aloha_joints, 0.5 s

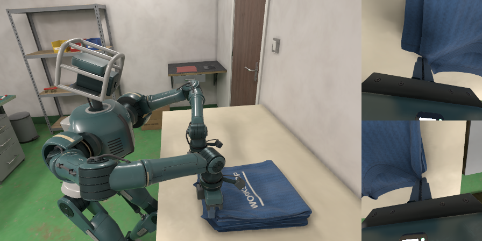R joints 111 27 -115 79 -69 80 -157, 538 -155 873, 0 0 -100, 39 -92 1, 4. L joints 108 18 -108 95 -74 78 -84, 446 35 854, 2 2 -100, 38 -92 -1, 2. Torso joints 259. Base. Camera 654 -660 1467, -33 83 -44, 94 35 -6
[1.892, 0.313, -1.879, 1.664, -1.299, 1.358, -1.474, 0.02, 1.935, 0.475, -2.000, 1.381, -1.206, 1.395, -2.743, 0.03, 0.259, 0.000, 0.000, 0.000]

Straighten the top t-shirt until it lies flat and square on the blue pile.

[1.905, 0.320, -1.868, 1.670, -1.288, 1.372, -1.475, 0.00, 1.936, 0.475, -2.000, 1.381, -1.206, 1.395, -2.743, 0.03, 0.259, 0.000, 0.000, 0.000]
